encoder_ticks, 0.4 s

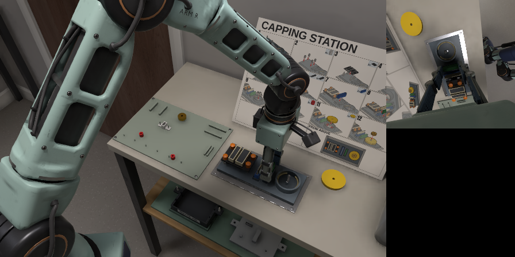R joints 42 41 -20 101 20 41 52, 305 -425 54, 0 0 -100, -82 57 0, 45. Torso joints 334. Base. Camera -205 -255 775, 67 1 -74, -5 -100 -6
2529,2514,1824,3195,2271,2518,2644,45,334,0,0,2048

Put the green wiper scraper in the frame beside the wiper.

2531,2522,1827,3195,2274,2511,2642,37,334,0,0,2048
